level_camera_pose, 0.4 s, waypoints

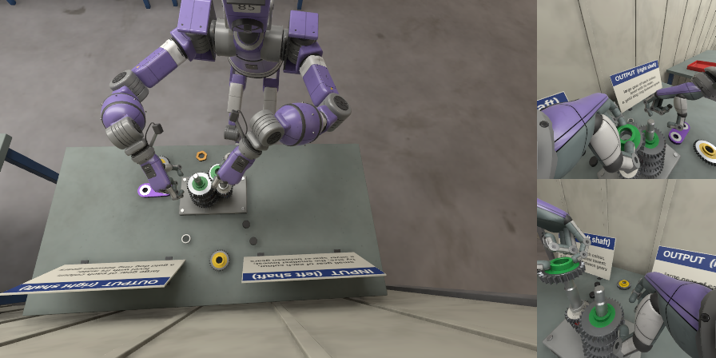R -227 782 271, 48 87 8, 17 0 -99, 28, tips 16 17 107, 16 77 108, 6 44 74, -10 40 66. L -108 712 283, -45 87 17, 35 -1 94, 17, tips 19 -24 107, 18 -67 109, 6 -45 63, -10 -43 56. Base. Camera 944, 6 93 35, 100 -6 0
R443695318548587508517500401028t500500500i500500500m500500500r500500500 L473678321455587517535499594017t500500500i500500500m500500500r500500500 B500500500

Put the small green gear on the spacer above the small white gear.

L473689321455587517535499594002t501487495i502514493r500501500
